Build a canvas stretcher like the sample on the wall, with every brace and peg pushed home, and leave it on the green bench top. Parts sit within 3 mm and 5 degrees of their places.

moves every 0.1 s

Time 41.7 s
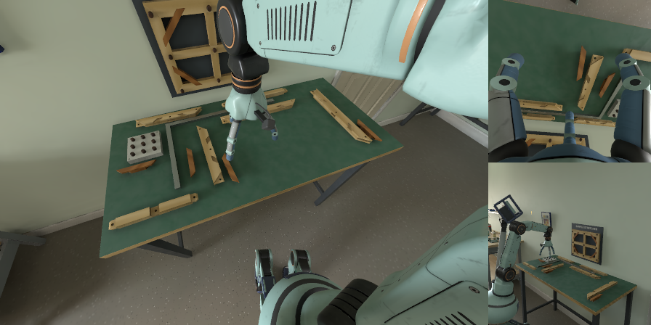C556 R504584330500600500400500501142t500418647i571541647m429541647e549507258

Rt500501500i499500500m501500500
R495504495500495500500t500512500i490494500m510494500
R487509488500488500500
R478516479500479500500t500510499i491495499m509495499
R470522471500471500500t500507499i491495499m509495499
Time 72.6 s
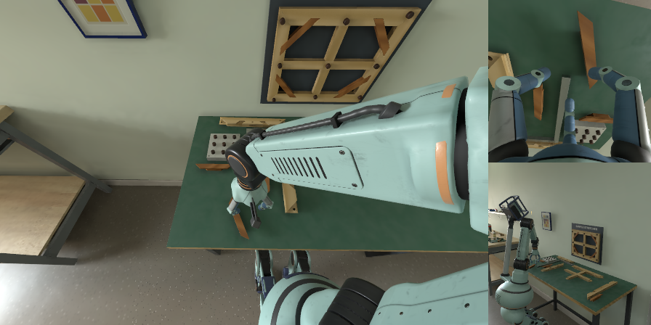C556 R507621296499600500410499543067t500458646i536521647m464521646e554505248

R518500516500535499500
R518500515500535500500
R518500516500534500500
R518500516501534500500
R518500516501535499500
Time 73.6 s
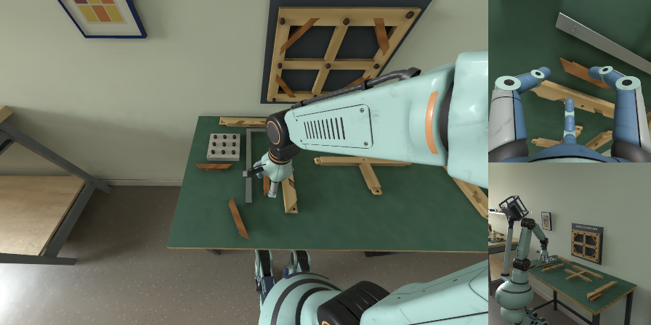C556 R526621313499600500518500598067t500458646i536521647m464521646e554505251

R518500516500535500500
R518500516500535499500
R518500516500534499500
R517501516500534500500
R518502515501535500500
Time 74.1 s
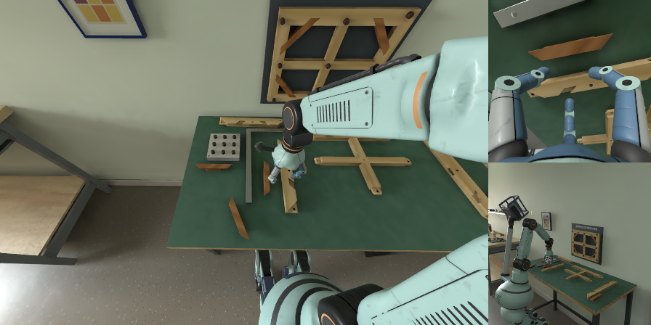C556 R536622322499600500575501566067t500458646i536521647m464521646e553507256

R518504515501535499500
R517506515500534499500
R516508515500533500500
R514509513501531500500
R512509510501525500500
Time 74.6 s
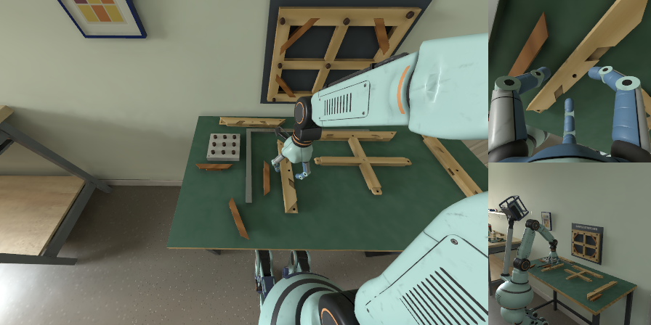C556 R544625330499600500599501511067t500458646i536521647m464521646e554509262

R508508507500517500500
R504505503500509499500
hold
R500500500
hold
R500501500
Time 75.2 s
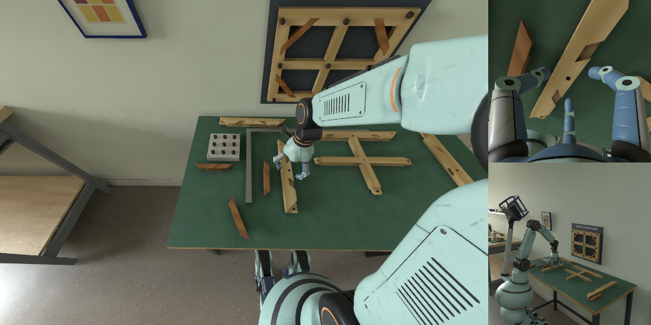C556 R546627331500600500600500499067t500458646i536521647m464521646e554510265

R500508500
R500515500500501500500
R500517500
R500514500t500506500i495497500m505497500
R500508500t500512500i490494500m510494500
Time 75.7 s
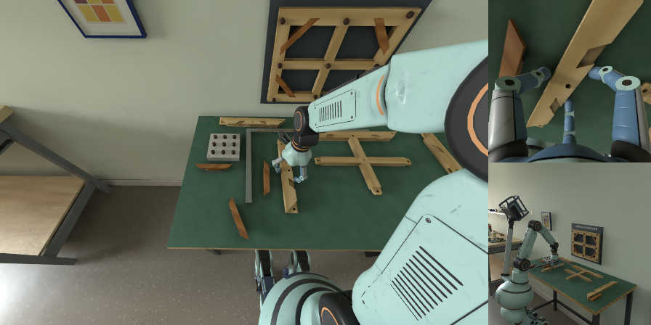C556 R546634331500600500600500498065t500460646i535520647m465520646e553512269

Rt500511500i490494500m510494500
Rt500501499i497499499m502499499
R500500500t500504498i495496498m504496498
Rt500509497i491493496m509493496
R500498500t500510497
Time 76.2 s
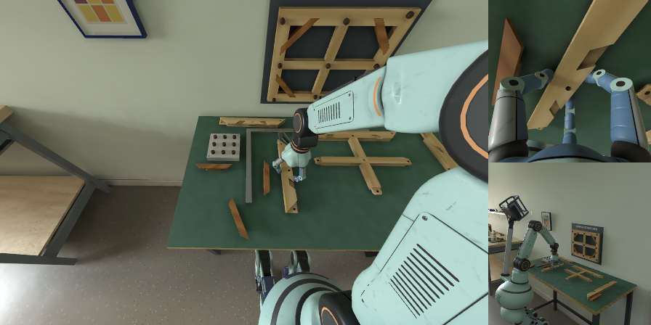C556 R546634331500600500600500498048t500465646i525516645m475516645e553512270

R500487500t500514497i492492497m509492497
R501475501t500515496i495491498m505492498
R509474506m504491498
R520480513t500513497i492493497m507493497
R534492522
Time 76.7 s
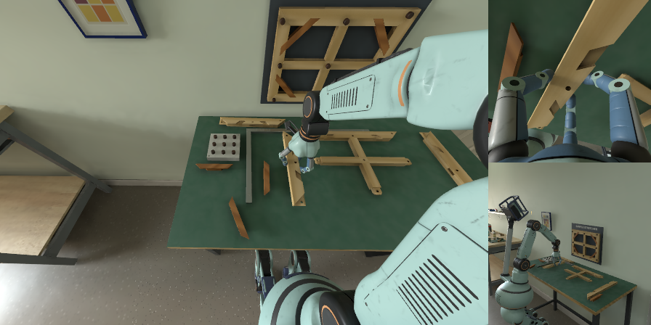C556 R552624335500600500600500498044t500465647i522516645m478516645e555510265

R544503528499499500500
R538510524500499500500i496492497
R526511516
R513507508m504492498
hold
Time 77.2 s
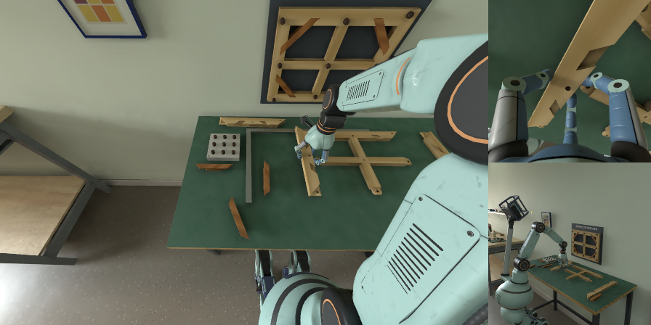C556 R566628345500600500600500499042t500465647i520516644m480516644e559515275

Ri495493498m505493498
hold
hold
hold
R501506498500499501500
R501513497500499502500
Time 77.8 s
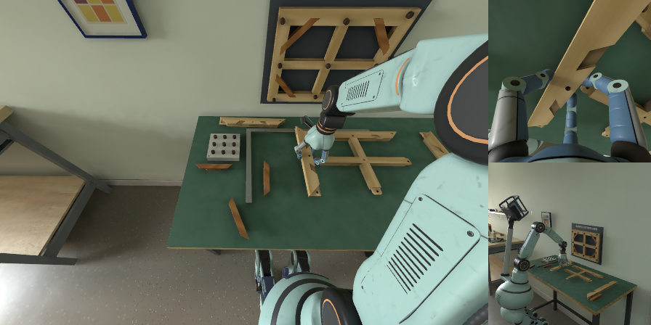C556 R566629344499600500600501500041t500465647i519516644m481516644e559515275

R501516498
R501514499499500501500t500510497i497495498m503495498
R504508500t500503499i499498499m501498499
R509502500t500499500i501500500m499500500
R513500500t500497500i503501500m497502500
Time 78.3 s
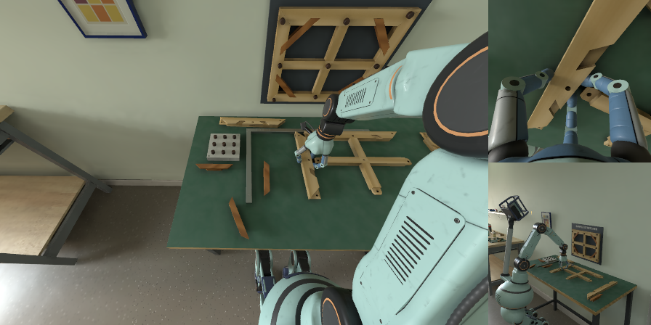C556 R568634344498600499600502500042t500464647i519517644m481516644e560517278

R515501501t500496500i505502501m495503501
R516501501t500495500i512504502m488504502
R517500501i514504502m487503502
R517499500i510502501m491501501
R516500500t500500499i504500501
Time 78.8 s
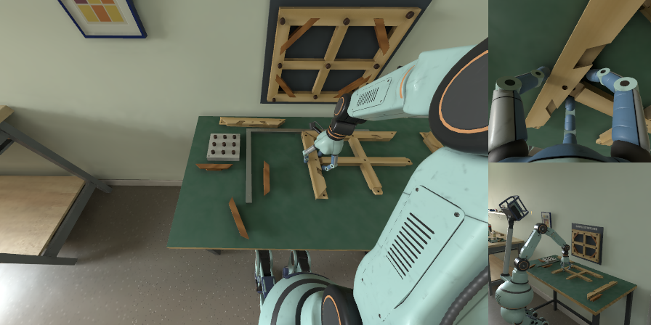C556 R577634344497600499600503500064t500457647i533520646m468520646e563518279

R509500500t500501499
R503500500
Rt500501500
hold
Rt500499501i502501500m498501501
R498500500
R497498500t500499500m498500500
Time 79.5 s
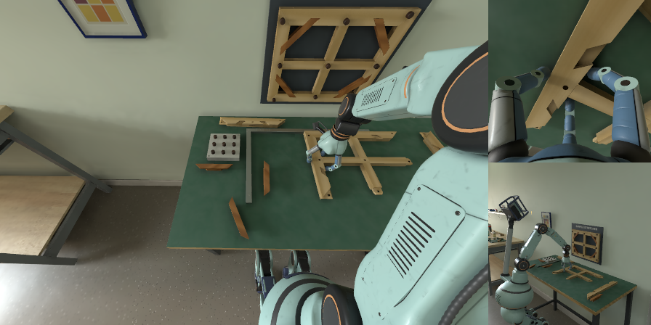C556 R579634344498600500600502500066t500457647i535520647m465521647e564518280

R497487500t500502500
R498475500
R496471501500497500500
R490473503500494500500t500506500i495497500m505497500
R474481508500488500500t500513500i490494500m510494500
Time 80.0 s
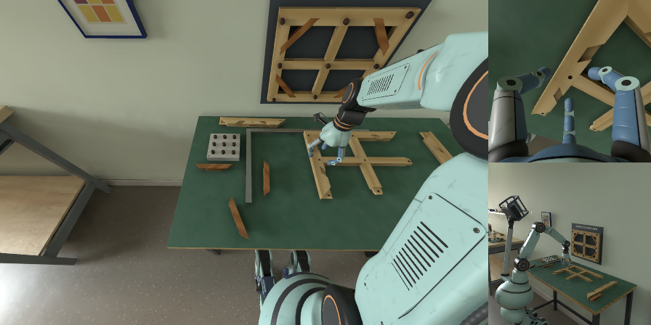C556 R576623345498600500600502505064t500460647i535520647m465520646e561514274

R457488513500481500500t500513500i490494500m510494500
R446495515500477500500t500513500i489494500m510494500
R442499516500476500500t500506500i490494500m510494500
R440500517500476500500t500506500i495497500m504498500
R440500517500475500500t500504500i495497500m505498500
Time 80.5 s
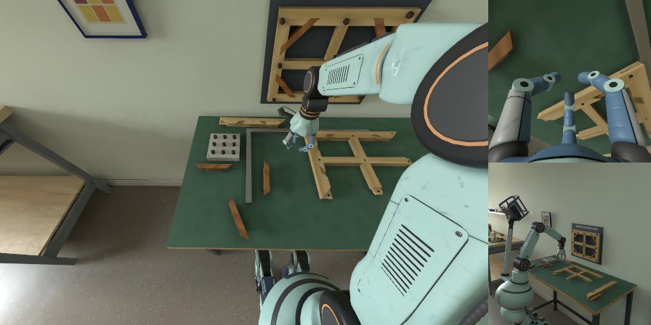C556 R548620352499600499590501544031t500477647i520512647m479511647e554516277

R440501516500475500500t500504499i497498499m503499499
R440501516501476501500t500507497i492495496m508496497
R440500517501476501500t500501500i499499500m502499500
R442500517500476501500t500499501m500500501
R441501516500476501500
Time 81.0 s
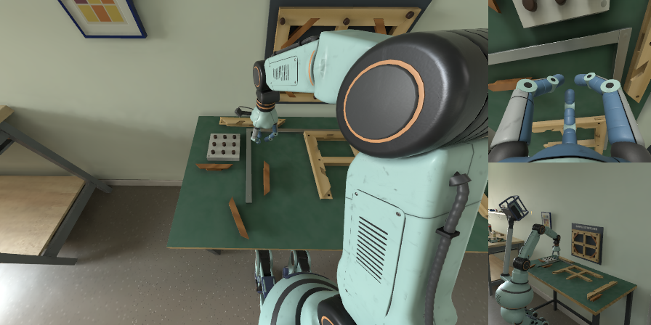C556 R516620361500600499561501580021t500481646i516509646m484510646e542524287

R441501516501475500500
R442500516501475500500
R441501516500476501500
R443505515500477501500
R447508514501478501500
